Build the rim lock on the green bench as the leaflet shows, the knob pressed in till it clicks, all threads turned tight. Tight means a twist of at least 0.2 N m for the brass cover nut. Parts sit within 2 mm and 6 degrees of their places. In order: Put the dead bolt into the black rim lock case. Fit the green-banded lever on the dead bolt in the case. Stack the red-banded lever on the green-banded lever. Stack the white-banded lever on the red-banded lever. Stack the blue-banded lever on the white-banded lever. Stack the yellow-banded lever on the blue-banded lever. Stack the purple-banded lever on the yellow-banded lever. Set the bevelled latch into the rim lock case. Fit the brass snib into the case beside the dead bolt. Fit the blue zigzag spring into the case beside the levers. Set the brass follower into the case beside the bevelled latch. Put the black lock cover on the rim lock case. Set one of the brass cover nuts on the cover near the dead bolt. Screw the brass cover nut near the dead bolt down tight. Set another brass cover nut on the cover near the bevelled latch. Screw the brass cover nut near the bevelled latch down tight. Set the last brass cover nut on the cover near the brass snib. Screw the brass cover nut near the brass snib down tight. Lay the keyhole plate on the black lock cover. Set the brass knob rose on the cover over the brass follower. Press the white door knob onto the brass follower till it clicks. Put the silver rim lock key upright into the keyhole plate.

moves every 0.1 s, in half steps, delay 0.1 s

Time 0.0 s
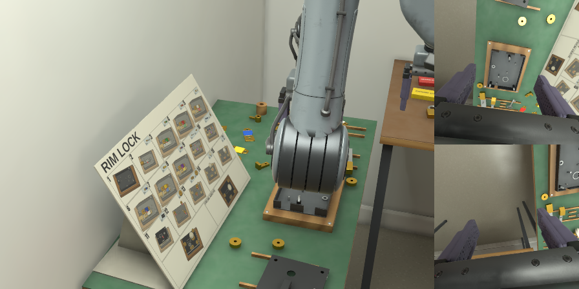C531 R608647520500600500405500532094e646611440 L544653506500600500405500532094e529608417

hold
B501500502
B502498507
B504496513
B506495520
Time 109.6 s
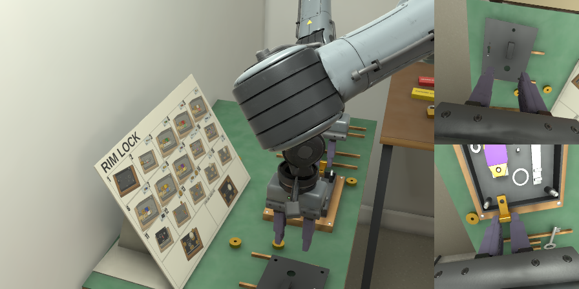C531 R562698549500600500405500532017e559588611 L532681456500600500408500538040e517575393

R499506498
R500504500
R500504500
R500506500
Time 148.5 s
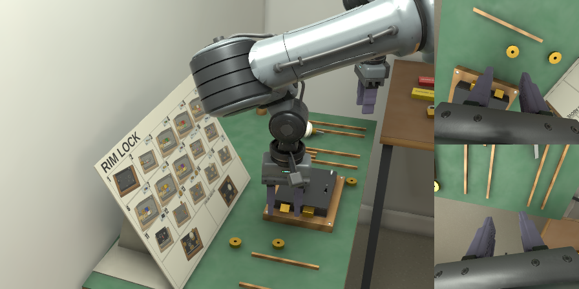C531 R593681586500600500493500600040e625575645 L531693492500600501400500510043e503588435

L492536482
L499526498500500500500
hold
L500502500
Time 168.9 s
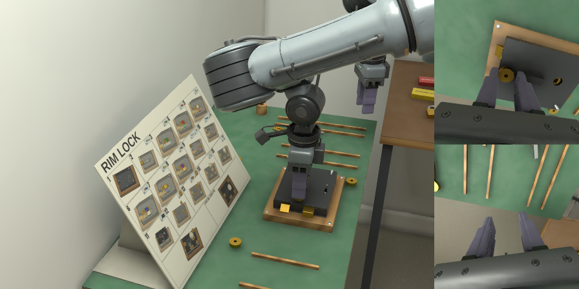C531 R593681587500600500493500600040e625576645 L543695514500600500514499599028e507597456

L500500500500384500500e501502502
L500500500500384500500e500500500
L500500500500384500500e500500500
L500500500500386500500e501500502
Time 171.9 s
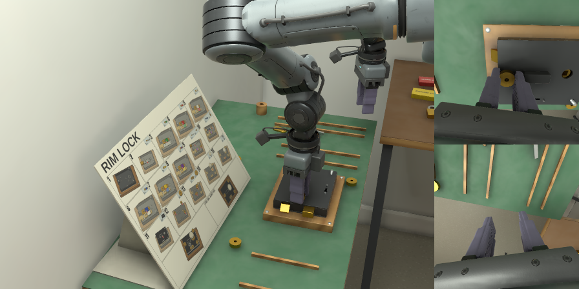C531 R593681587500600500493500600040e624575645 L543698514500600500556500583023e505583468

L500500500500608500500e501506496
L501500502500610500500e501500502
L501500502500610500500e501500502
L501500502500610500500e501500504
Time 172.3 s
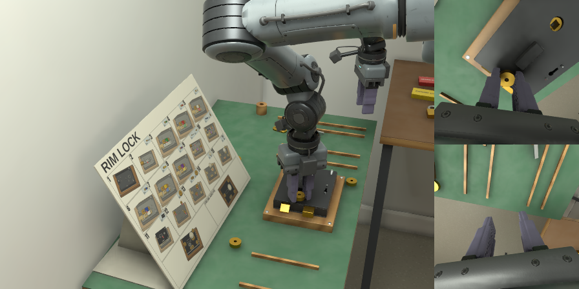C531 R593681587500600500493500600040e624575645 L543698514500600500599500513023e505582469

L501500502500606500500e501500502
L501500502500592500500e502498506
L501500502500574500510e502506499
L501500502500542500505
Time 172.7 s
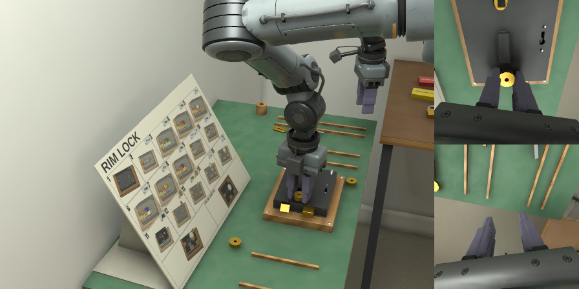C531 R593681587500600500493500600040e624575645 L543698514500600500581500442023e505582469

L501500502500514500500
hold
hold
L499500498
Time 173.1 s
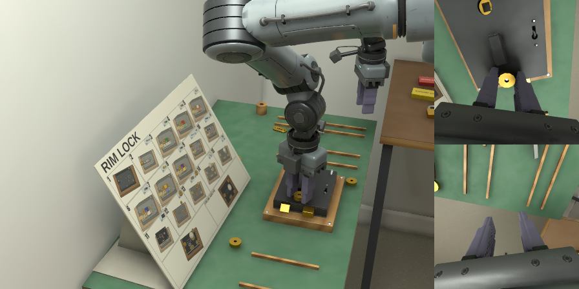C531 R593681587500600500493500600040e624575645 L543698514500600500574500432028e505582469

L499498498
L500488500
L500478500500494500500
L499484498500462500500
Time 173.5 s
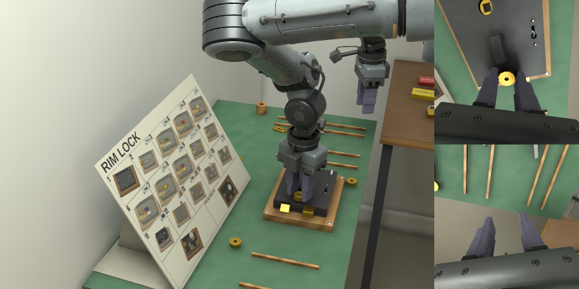C531 R593681587500600500493500600040e624575645 L543696514500600500574500433028e505582469

L499496498500426500500
L502500499500402500500
L501500502500388500500
L498500501500384500500
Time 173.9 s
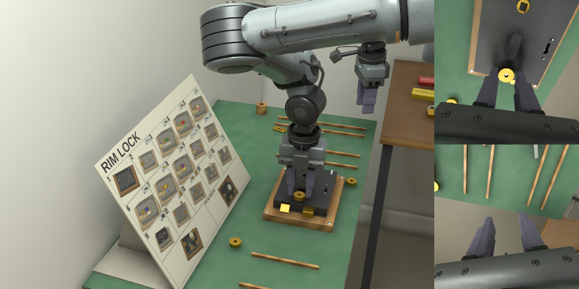C531 R593681587500600500493500600040e624575645 L543695514500600500597500476028e505585465

L500500500500384500500
L500502500500384500500
L500502500500384500500
L500500500500384500500
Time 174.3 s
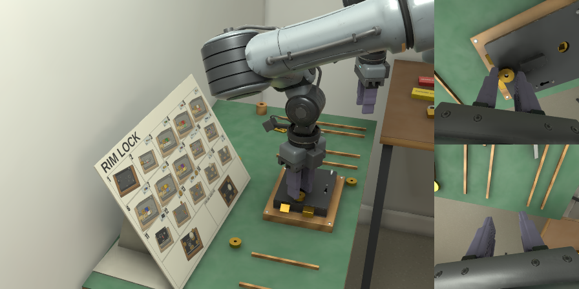C531 R593681587500600500493500600040e624575645 L543695514500600500572500569028e506593459

L501500502500384500500e509526489
L500500500500384500500e503504501
L500500500500384500500e500500500
L500500500500384500500e499498503
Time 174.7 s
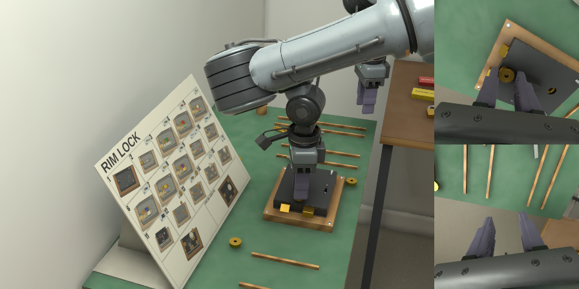C531 R593681587500600500493500600040e624576645 L543695514500600500491500600028e507598456

L500500500500384500500e502504499
L500498500500384500500e501498502
L500500500499386498500e502504499
L500500500500396500500e499498503
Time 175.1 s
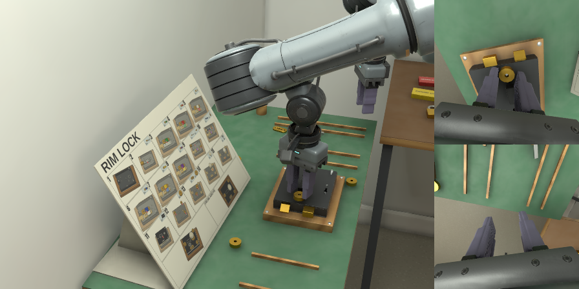C531 R593681587500600500493500600040e624575645 L543695514500600500417500556028e507598456

L499500498500410500500e499496503
L500500500500436500500
L500504500500462500500
L500514500500484500500
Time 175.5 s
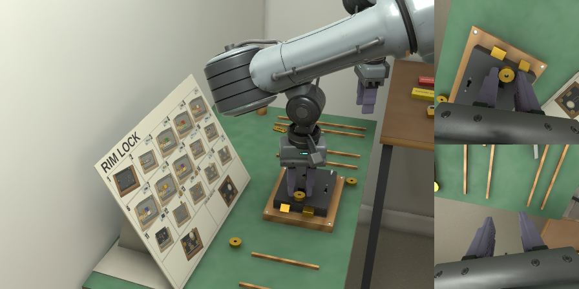C531 R593681587500600500493500600040e625576645 L543695514500600500400500500028e508599456

L500520500500496500472
L500514500
hold
L500500500
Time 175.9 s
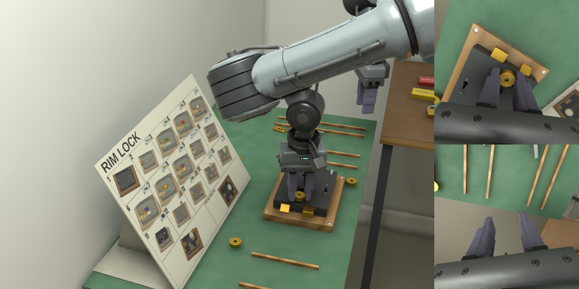C531 R593681587500600500493500600040e624576645 L543698514500600500400500495023e509601455

hold
hold
L500500500500530500500
L500500500500564500500
L500500500500588500500e491472518
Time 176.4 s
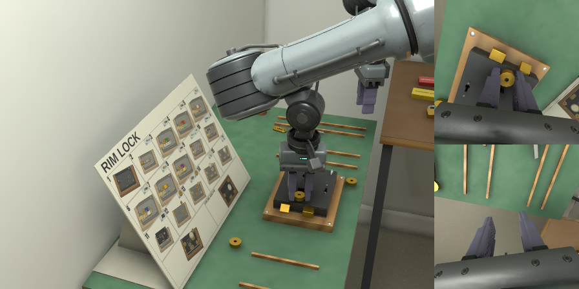C531 R593681587500600500493500600040e624576645 L543698514500600500401500512023e508600455

L500500500500602500500
L500500500500608500500
L500500500500608500500e492464526
L500500500500608500500
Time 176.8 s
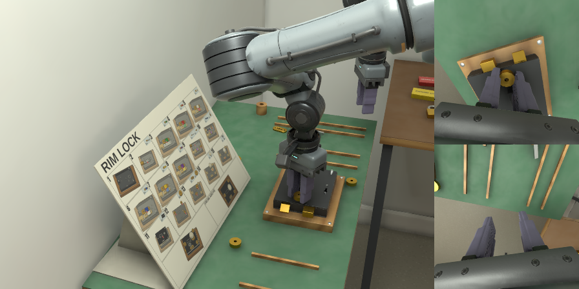C531 R593681587500600500493500600040e624575645 L543698514500600500438500578023e506594459

L500500500500610500500
L500500500500610500500
L500500500500610500500e500466532
L500500500500610500500
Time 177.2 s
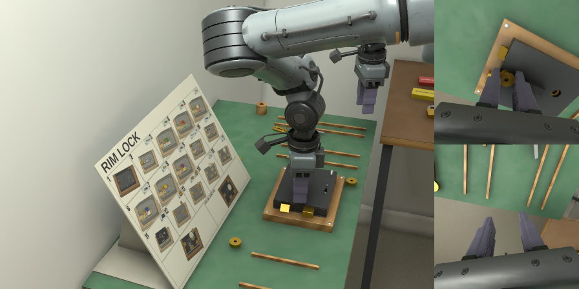C531 R593681587500600500493500600040e624575645 L543698514500600500517500598023e505587465

L500500500501608502500e501484515
L500500500501608502500e501498504
L500500500500610500500e501498504
L500500500500610500500e499502496
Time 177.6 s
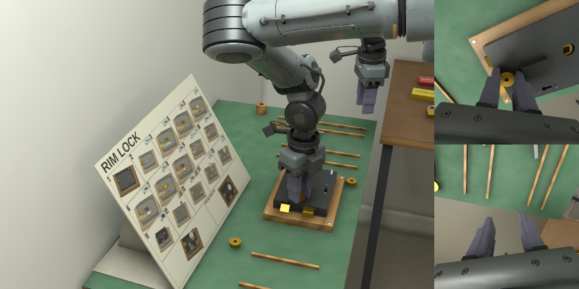C531 R593681587500600500493500600040e624575645 L543698514500600500585500553023e505582469

L500500500500610500500e500502500
L500500500500610500500e501498504
L500500500500606500500e501498502
L500500500500592500500e503504501
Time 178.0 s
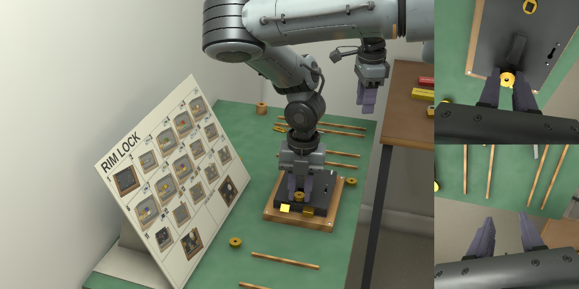C531 R593681587500600500493500600040e625576645 L543698514500600500596500472023e505582469

L500500500500574500510
L500500500500542500505
L500500500500514500500
hold
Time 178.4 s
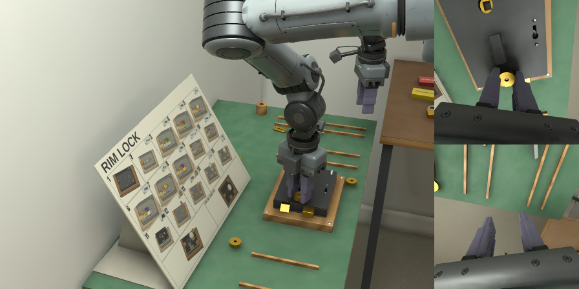C531 R593681587500600500493500600040e624575645 L543698514500600500574500433023e505581470

hold
hold
L500498500
L500488500
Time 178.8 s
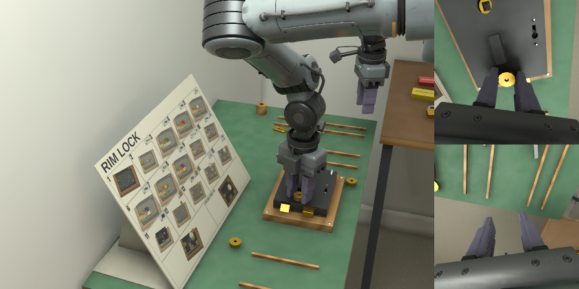C531 R593681587500600500493500600040e624575645 L543698514500600500574500432028e505581470

L500478500500494500500
L500484500500462500500
L500496500500426500500
L500500500500402500500
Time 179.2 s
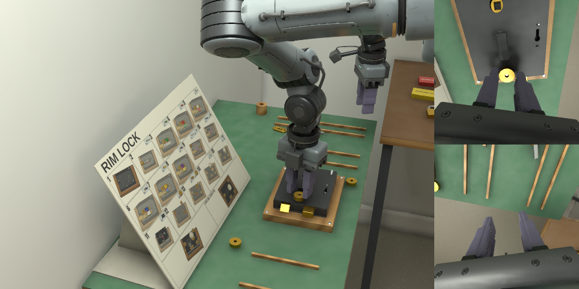C531 R593681587500600500493500600040e624575645 L543695514500600500586500449028e505580469

L501500502500388500500
L500500500500384500500
L500502500500384500500
L500502500500384500500e504528480
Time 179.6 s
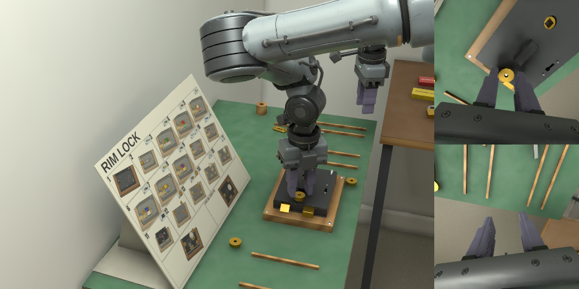C531 R593681587500600500493500600040e624575645 L543695514500600500595500531028e505588462

L500500500498384501500
L500500500500384500500
L500500500500384500500
L500500500500384500500
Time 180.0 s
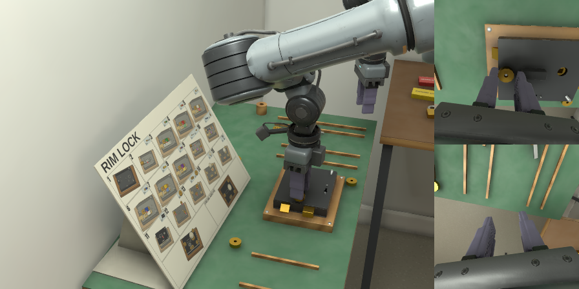C531 R593681587500600500493500600040e624575645 L543695514500600500535500594028e506595458

L501500502500384500500e503508497
L500500500500384500500e501500502
L498500501500384500500e499496503
L499500498500386500500e501500502
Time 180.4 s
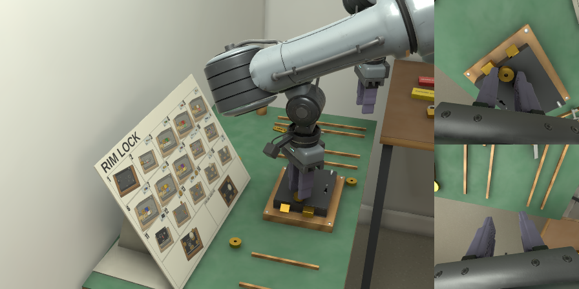C531 R593681587500600500493500600040e624575645 L543695514500600500449500586028e508599456

L500500500500388500500e499496504
L500500500500394500500
L500500500500408500500e500502500
L502502499499436498500e496488508
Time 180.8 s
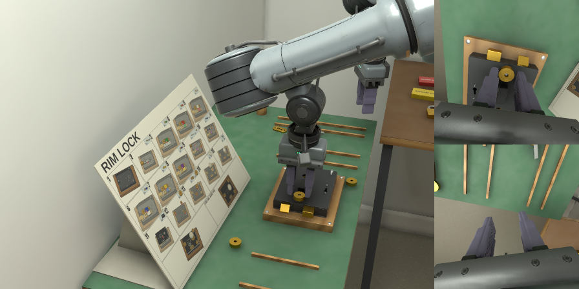C531 R593681587500600500493500600040e624575645 L543695514500600500402500521028e508599455

L500502500500464500500
L498510501500484500500
L500520500500494500472
L500514500
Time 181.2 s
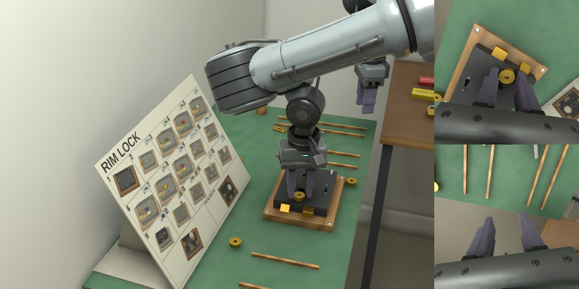C531 R593681587500600500493500600040e624575645 L543697514500600500400500495028e508599456

hold
hold
hold
hold
L500500500500532500500
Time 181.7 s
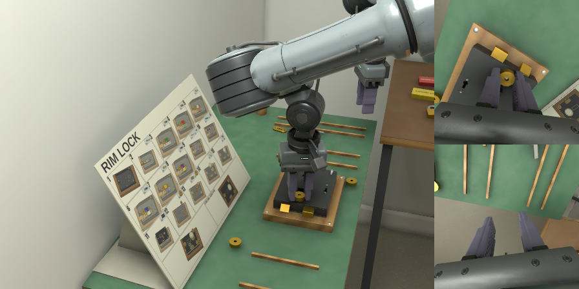C531 R593681587500600500493500600040e624575645 L543698514500600500400500495023e508600456

L500500500500564500500e492478513
L500500500500586500500
L500500500500602500500
L500500500500608500500e493466523
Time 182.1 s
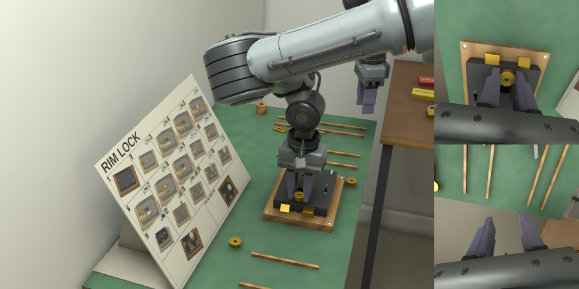C531 R593681587500600500493500600040e624576645 L543698514500600500411500546023e507596458

L500500500500610500500
L500500500500610500500
L500500500500608500500e497466530
L500500500500610500500
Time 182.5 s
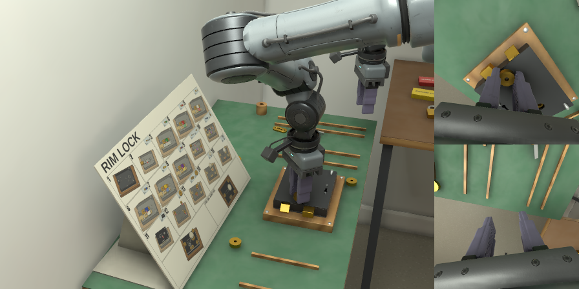C531 R593681587500600500493500600040e624575645 L543698514500600500475500597023e506589463

L500500500501610502500
L498500501501608502500e501484516
L498500501500610500500e501498504
L498500501500610500500e501498504
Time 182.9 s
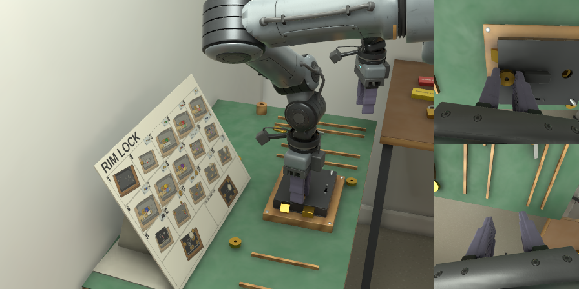C531 R593681587500600500493500600040e624576645 L543698514500600500556500583023e505582469

L501502502501610502500e501502502
L501502502501610502500e501500504
L501502502500610500500e501500502
L501502502500608500500e501508496
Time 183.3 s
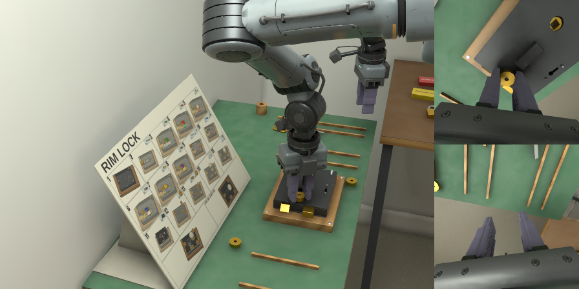C531 R593681587500600500493500600040e624575645 L543698514500600500599500513023e505582469

L501502502500606500500e501500502
L501502502500594500500e501500504
L501500502500574500510e499502498
L501500502500542500505
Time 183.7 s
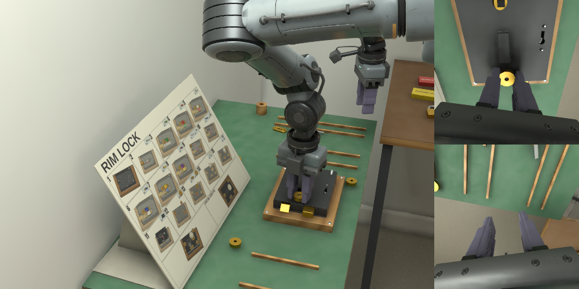C531 R593681587500600500493500600040e624575645 L542698514500600500581500442023e505582469

hold
hold
hold
hold
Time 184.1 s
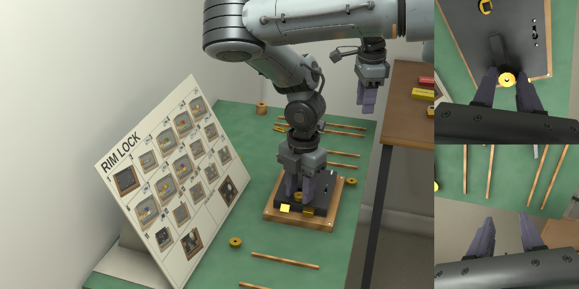C531 R593681587500600500493500600040e624575645 L543698514500600500574500432031e505582469

hold
L500488500
L500478500500496500500
L500484500500470500500
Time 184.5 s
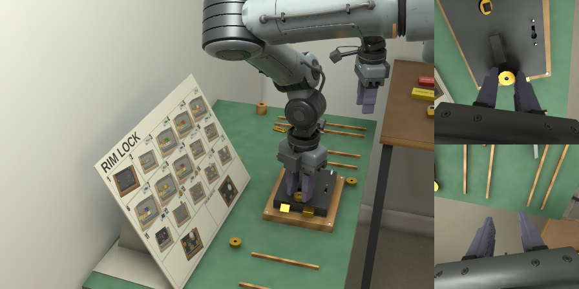C531 R593681587500600500493500600040e624575645 L543696514500600500574500433028e505581469

L499496498500442500500
L502500499500418500500
L500500500500400500500
L500500500500392500500
